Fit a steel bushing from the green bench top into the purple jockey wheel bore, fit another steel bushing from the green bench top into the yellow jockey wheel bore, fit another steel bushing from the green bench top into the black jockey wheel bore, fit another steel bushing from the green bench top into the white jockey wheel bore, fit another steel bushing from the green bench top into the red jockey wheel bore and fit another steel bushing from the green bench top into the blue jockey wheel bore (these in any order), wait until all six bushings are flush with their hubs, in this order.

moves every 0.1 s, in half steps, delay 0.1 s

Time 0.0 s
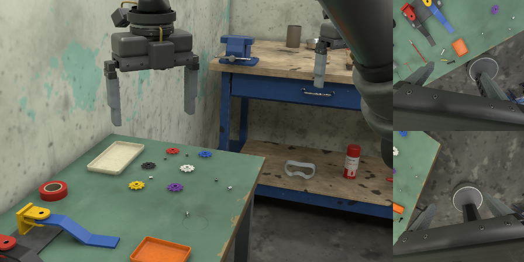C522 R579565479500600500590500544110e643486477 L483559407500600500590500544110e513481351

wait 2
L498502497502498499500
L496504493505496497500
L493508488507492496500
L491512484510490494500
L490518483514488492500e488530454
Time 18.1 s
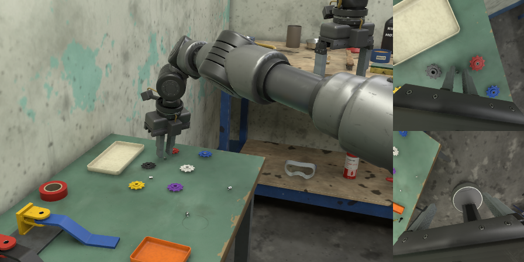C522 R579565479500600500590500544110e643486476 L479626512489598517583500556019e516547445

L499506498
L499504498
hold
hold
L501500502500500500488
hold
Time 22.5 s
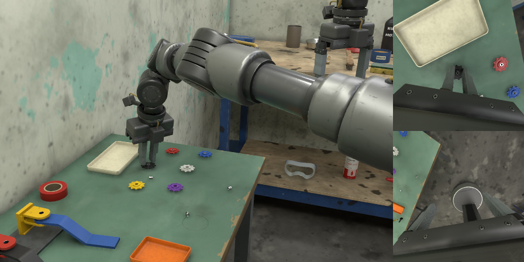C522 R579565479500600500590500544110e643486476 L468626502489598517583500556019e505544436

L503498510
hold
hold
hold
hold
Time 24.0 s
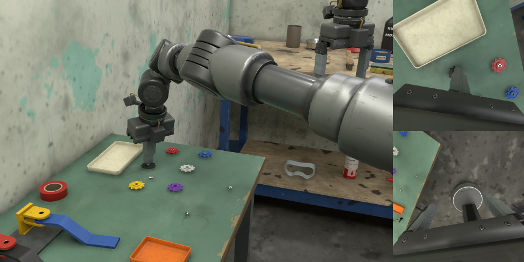C522 R579565479500600500590500544110e643486476 L469627503489598517583500556000e507545438

L499492498
L499492494
L500494491
hold
L498498497
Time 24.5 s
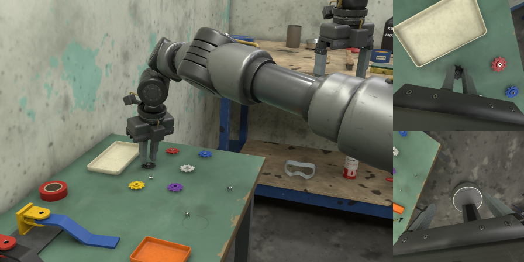C522 R579565479500600500590500544110e643486476 L469626502489598517583500556018e506544436

hold
hold
hold
L504490491505504504500
L510480478511508507500
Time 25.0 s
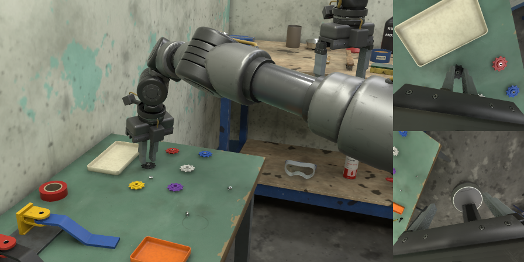C522 R579565479500600500590500544110e643486476 L469625502489598517583500556018e505544436

L521474456517514509500e417478386
L529474438520516511500e414492365
L536478422521516513500
L544484415522516510500
L548490411521518509500
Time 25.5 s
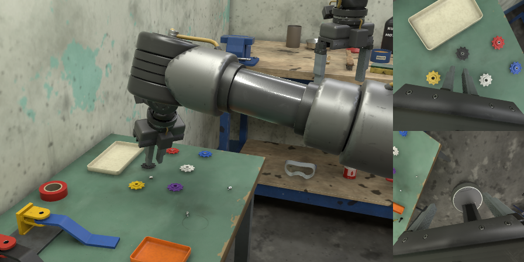C522 R579565479500600500590500544110e643486476 L475620488482592534589501545018e487539409

L549494408523518508500
L547500404523518508500e474522365
L545504405522516506500e485524368
L546508407522516506500
L545510410522518506500
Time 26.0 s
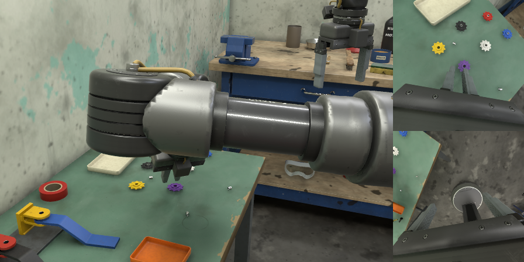C522 R579565479500600500590500544110e643486477 L486619464482582555595500532018e478544374

L540514420522518506500
L533518433522516506500
L523518452518514504500
L514514471513510502500
L506508487507506501500
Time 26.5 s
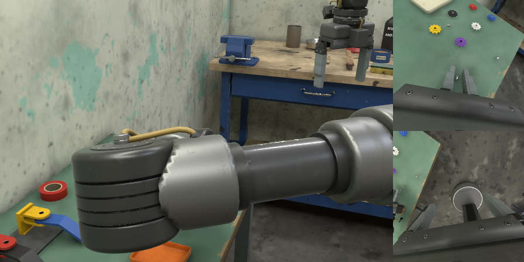C522 R579565479500600500590500544110e643486476 L495622447486570570598500519018e482554343

hold
hold
hold
hold
L502508499
L502516499
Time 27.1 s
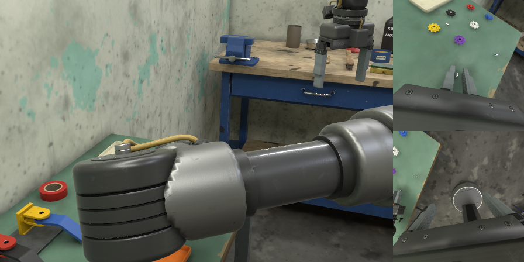C522 R579565479500600500590500544110e643486476 L495623446488568572599500517018e483555339

L502520499
L501516502
L500510500
hold
hold
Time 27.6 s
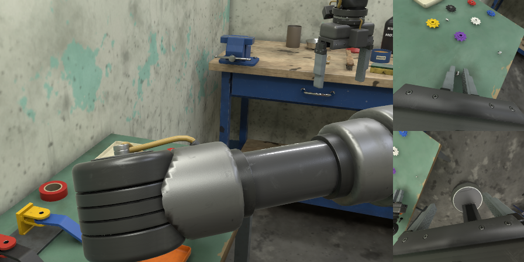C522 R579565479500600500590500544110e643486476 L495627446488568572599500517018e482555340

hold
L501500502500500500489
hold
hold
hold
hold
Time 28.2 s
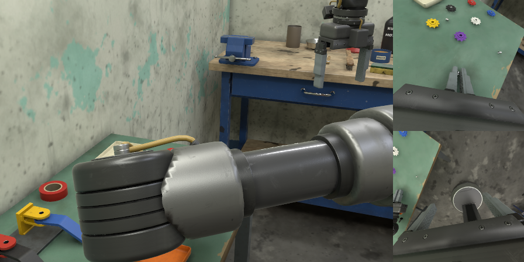C522 R579565479500600500590500544110e643486476 L495627446488568572599500517008e482555341

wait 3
L502496499490500499500
L503494501479500496500
L502492503468500493500
L499496503461500492500
L498496504458500494500e484460594
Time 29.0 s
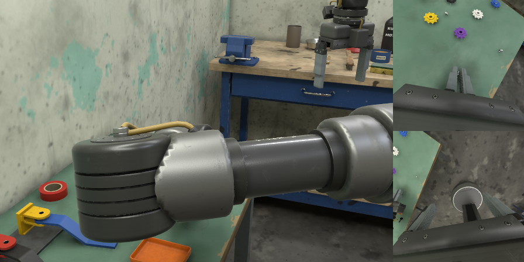C522 R579565479500600500590500544110e643486476 L496626446490579560599499517008e481553347

L498498501458500494500
L498500501458498494500
L500500500457498492500
L501502502458500492500
L501502502459500493500e510464598
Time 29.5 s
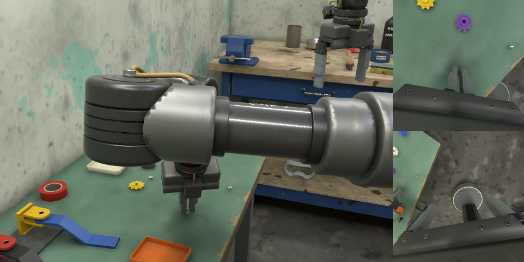C522 R579565479500600500590500544110e643486477 L495626446496596528599500517008e478544370

L500504500458500494500
L500504500458500494500e522466603
L500504500458500491500e528468602
L500504500461500492500
L500504500468500495500e529482580
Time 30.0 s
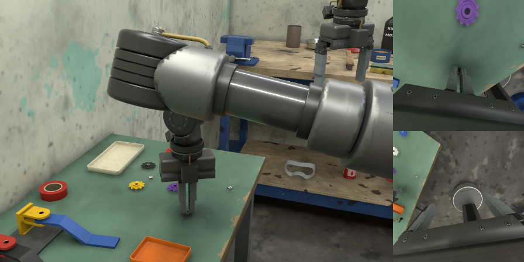C522 R579565479500600500590500544110e643486477 L495627447502600492599499517008e482536394

L502506499476500498500
L500502500e517490538
L500502500495500499510e509488516
hold
hold
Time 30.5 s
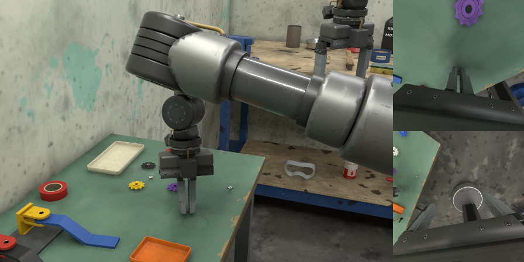C522 R579565479500600500590500544110e643486476 L495628447504597478599500517008e488533407

hold
hold
hold
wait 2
L500500500515500503500
L500498500531500506500
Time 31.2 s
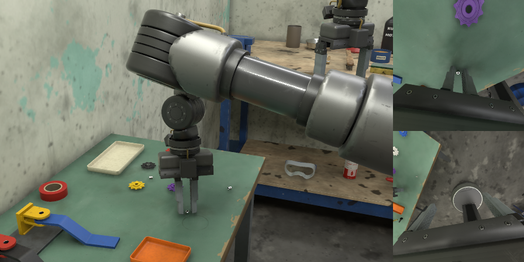C522 R579565479500600500590500544110e643486477 L495628447504598479599500517018e488533408

L501496497533500506500
L501496497526500506500
L502500499515500503500
hold
hold
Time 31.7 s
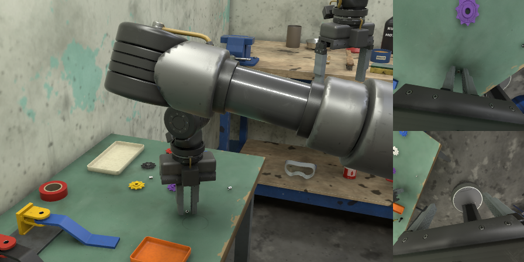C522 R579565479500600500590500544110e643486477 L495628446500600500599500517018e482534393

hold
L500500500500500500489
L500500500
hold
hold
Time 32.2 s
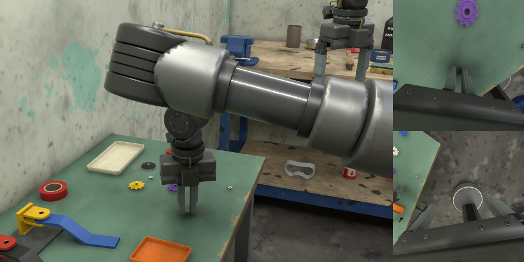C522 R579565479500600500590500544110e643486477 L495628447500600500599500517008e482534392

hold
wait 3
L499486505
L496474516
L491466537
L486468556
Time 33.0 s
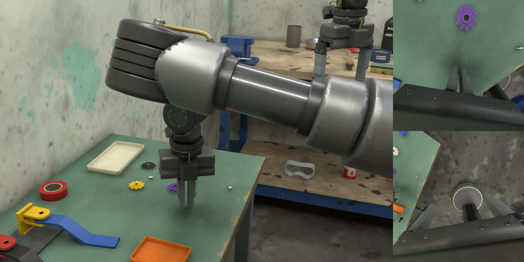C522 R579565479500600500590500544110e643486477 L494625449500600500599500517008e483533393

L479476576
L476486587e531488579
L478498582e533494578
L481504568
L487510549
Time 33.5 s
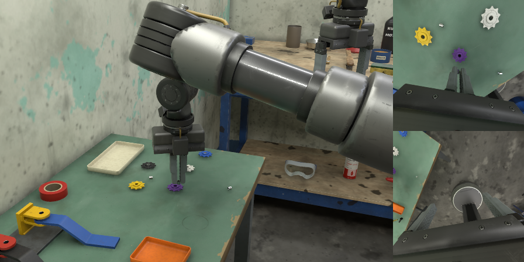C522 R579565480500600500590500544110e643486477 L489621468500600500599500517008e489530409

L490510531
L495508515
hold
hold
hold
hold
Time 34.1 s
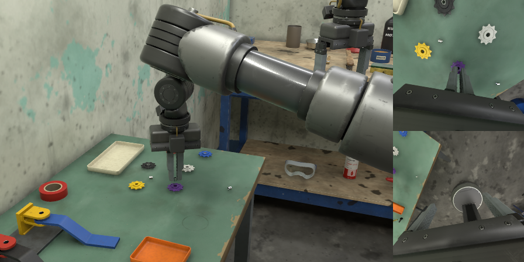C522 R579565479500600500590500544110e643486477 L488623473500600500599500517008e492532416

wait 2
L500506500
L500514500
L500518500
L500514500
L500508500
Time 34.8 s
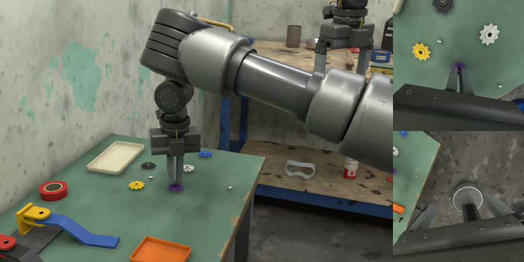C522 R579565479500600500590500544110e643486477 L488625474500600500599500517008e492533416

L500506500
L500504500
L502504499
hold
hold
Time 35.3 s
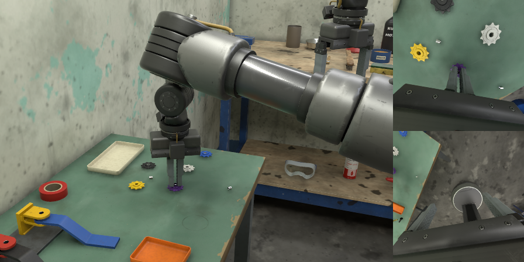C522 R579565479500600500590500544110e643486477 L488627474500600500599500517008e492534416

hold
L500498500500500500511
hold
hold
L500500500
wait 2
L502494499505508501500
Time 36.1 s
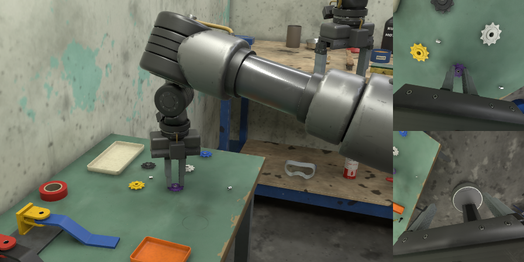C522 R579565479500600500590500544110e643486477 L488627474500600500599500517019e492534416

L504490500510518501500
L511484499517526502500
L518482499519532501500
L525482500521534500500
L531484501520534498500
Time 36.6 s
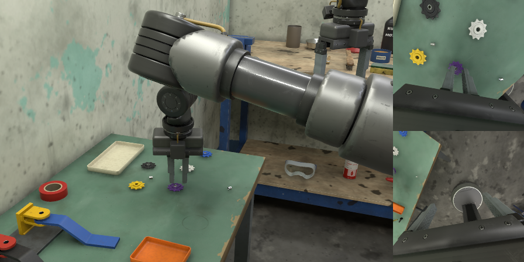C522 R579565479500600500590500544110e643486477 L490624473500599512600500497019e488533409

L534488499521532497500e483494450
L534490499521532497500e483498450
L533492497520532495500
L534494499519532494500
L534496499520534491500
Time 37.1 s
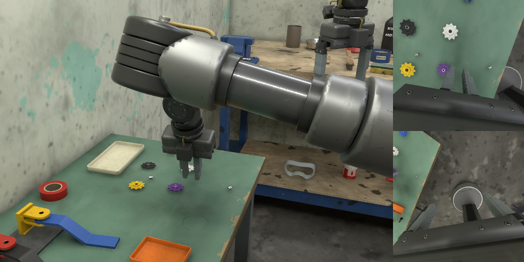C522 R579565479500600500590500544110e643486477 L499621473509595529595501469019e484533397

L534496499520534491500
L534498499517534490500
L537498500517534490500
L534498499516532488500
L536500498517532486500
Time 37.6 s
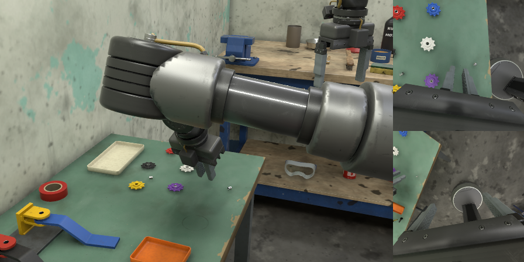C522 R579565479500600500590500544110e643486477 L508620473527588538582500442019e481537388

L534502499517532486500
L534504499514534485500
L534504499514534485500e500512504
L535506501513534483500
L530506499513532483500
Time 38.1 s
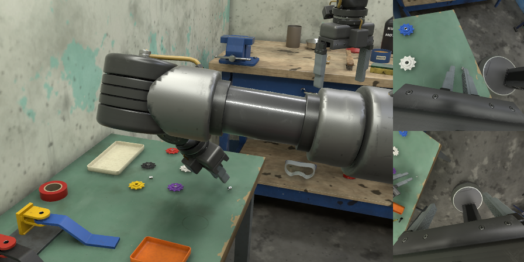C522 R579565479500600500590500544110e643486476 L516621472549578538561500421019e480542386

L525506500511532482500
L516508500508526486500
L510506501506518490500
L506504499503510494500
hold
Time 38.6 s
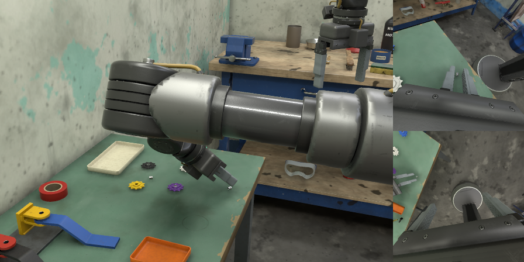C522 R579565480500600500590500544110e643486476 L521623473566569531542500409019e480546391

hold
hold
hold
L500508500
L500518500
L501520502
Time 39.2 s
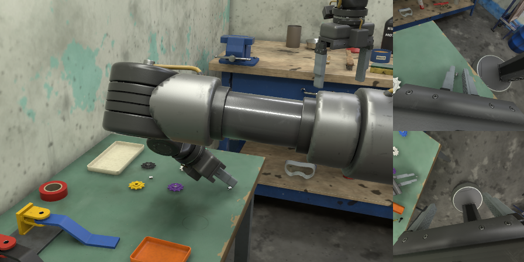C522 R579565479500600500590500544110e643486476 L521624472567568530541500409019e480547391

L501516502
L500508500
L500504500
hold
L500500500500500500488
L500500500
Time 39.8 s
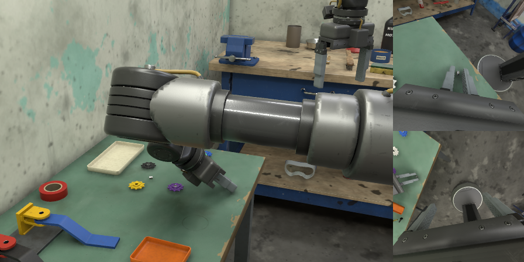C522 R579565479500600500590500544110e643486476 L521627473567568531541500409019e481549392

hold
hold
hold
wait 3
L502496499494500510500
L503494501490500522500
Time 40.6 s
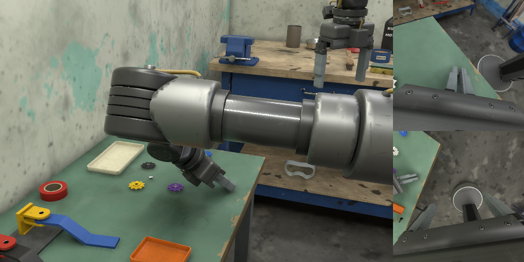C522 R579565479500600500590500544110e643486476 L521627472566568530541500409008e481549392

L503492501486500531500
L501496502483500535500
L501496502481500536500
L500498500482500538500
L502500499482500538500e525464552
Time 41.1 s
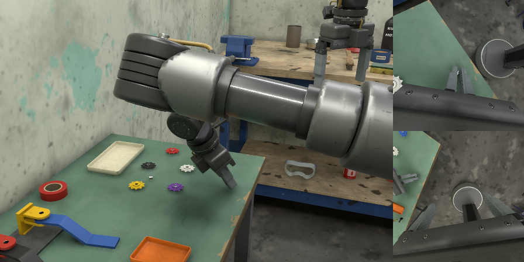C522 R579565479500600500590500544110e643486476 L521626473544587520542500409008e484539400

L502502499482500538500
L503502501482500538500
L501502502482500538500
L501504502482500538500
L500504500482500538500
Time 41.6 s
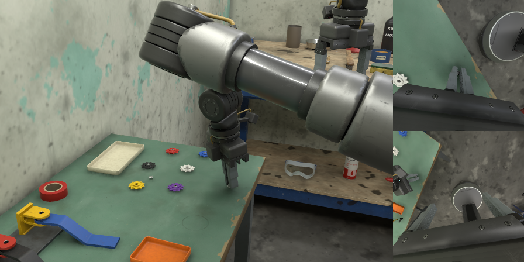C522 R579565479500600500590500544110e643486476 L521626473513599506542500409008e492530415

L502506499482500538500
L502506499481500536500
L500504500485500529500
L501504502490500522500
L500504500495500512500
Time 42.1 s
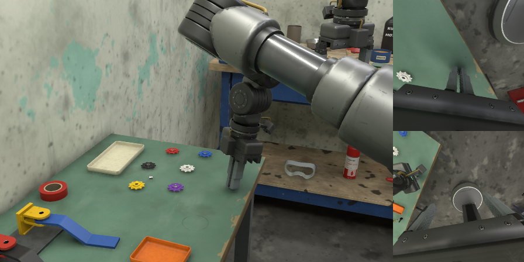C522 R579565480500600500590500544110e643486476 L521627473483598492542500409008e507526433

L499502498499500505511
L499500498
hold
hold
hold
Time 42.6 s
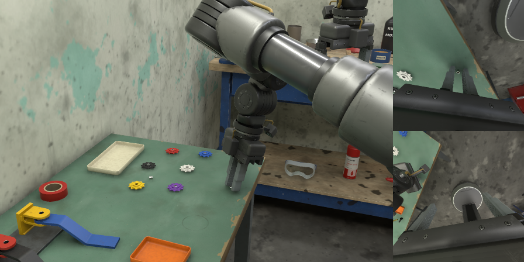C522 R579565479500600500590500544110e643486476 L521628473479597491542500409019e510526436

hold
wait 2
L500500500507500484500
L500498500514500471500
L497498499514500469500e445504439
L497498499512500477500
